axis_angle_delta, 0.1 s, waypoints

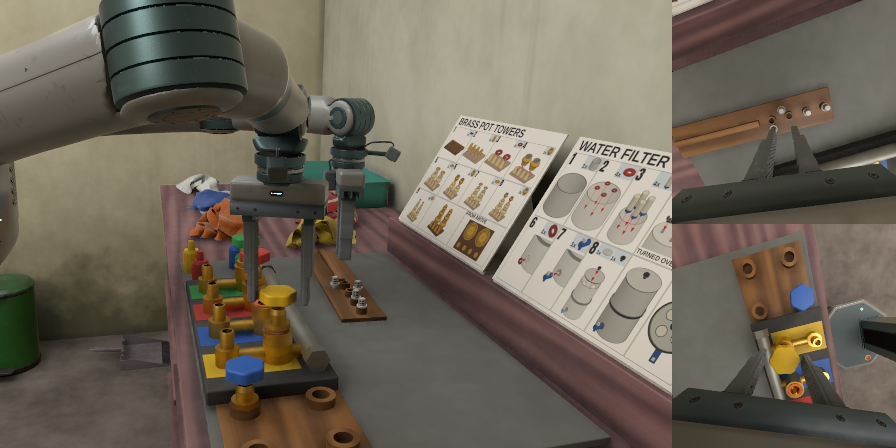R 517 -235 959, 0 0 -100, -92 39 0, 64. L 704 45 928, -1 0 -100, -18 -98 1, 28. Base. Camera 344 -1045 1277, 29 92 -25, 96 -29 4

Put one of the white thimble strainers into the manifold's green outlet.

right position: 0.0 0.0 0.0; rotation: 0.00 0.00 1.00 38.0
left position: 3.0 -0.3 -2.7; rotation: 0.00 -0.13 0.99 7.1
base: 0.0 0.0 0.0
